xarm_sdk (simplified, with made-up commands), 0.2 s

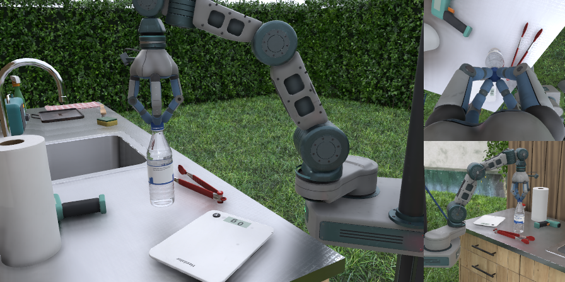R 530 234 229, 2 0 -100, -89 -45 -2, 18, tips 0 -19 157, 20 0 157, 0 18 156, -18 0 156. Camera 160 1008 404, 28 -92 -27, -96 -28 -3
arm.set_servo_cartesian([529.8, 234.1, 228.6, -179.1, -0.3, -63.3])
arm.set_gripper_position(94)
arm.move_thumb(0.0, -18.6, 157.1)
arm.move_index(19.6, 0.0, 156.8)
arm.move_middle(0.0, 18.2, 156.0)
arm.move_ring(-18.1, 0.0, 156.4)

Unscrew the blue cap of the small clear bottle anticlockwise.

arm.set_servo_cartesian([531.8, 233.9, 212.5, -180.1, -0.1, -59.8])
arm.set_gripper_position(18)
arm.move_thumb(0.0, -12.6, 154.1)
arm.move_index(11.6, 0.0, 152.8)
arm.move_middle(0.0, 10.2, 153.0)
arm.move_ring(-10.1, 0.0, 152.4)
